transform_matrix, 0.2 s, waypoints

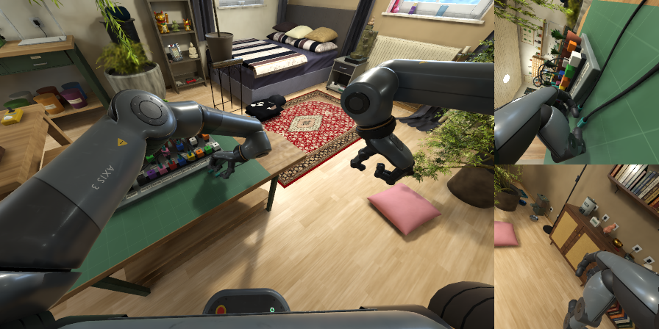R 391 -337 193, 0 -1 -100, -57 -82 1, 28, tips 17 16 107, 27 77 109, 6 44 74, -13 41 66. L 549 106 16, -35 43 -83, -60 -79 -16, 8, tips 18 -29 107, 25 -63 109, 6 -44 74, -13 -40 67. Base. Head -1 47. Camera 129 -2 528, 68 -2 -74, -3 -100 0
right matrix: 0.821 -0.571 -0.001 0.391 -0.571 -0.821 -0.010 -0.337 0.005 0.009 -1.000 0.193; gripper: 0.028; thumb: 0.017 0.016 0.107; index: 0.027 0.077 0.109; middle: 0.006 0.044 0.074; ring: -0.013 0.041 0.066
left matrix: 0.720 -0.597 -0.355 0.549 -0.438 -0.787 0.434 0.106 -0.538 -0.157 -0.828 0.016; gripper: 0.008; thumb: 0.018 -0.029 0.107; index: 0.025 -0.063 0.109; middle: 0.006 -0.044 0.074; ring: -0.013 -0.040 0.067
base: 0.000 0.000 0.000
head: -0.026 0.828

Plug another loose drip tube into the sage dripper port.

right matrix: 0.821 -0.570 0.008 0.391 -0.570 -0.821 -0.017 -0.338 0.016 0.009 -1.000 0.193; thumb: 0.018 0.015 0.107; index: 0.026 0.076 0.109; middle: 0.006 0.044 0.075; ring: -0.013 0.041 0.067
left matrix: 0.721 -0.597 -0.353 0.551 -0.439 -0.787 0.433 0.108 -0.537 -0.157 -0.829 0.002; index: 0.026 -0.063 0.109; middle: 0.006 -0.044 0.075
base: 0.000 0.000 -0.001
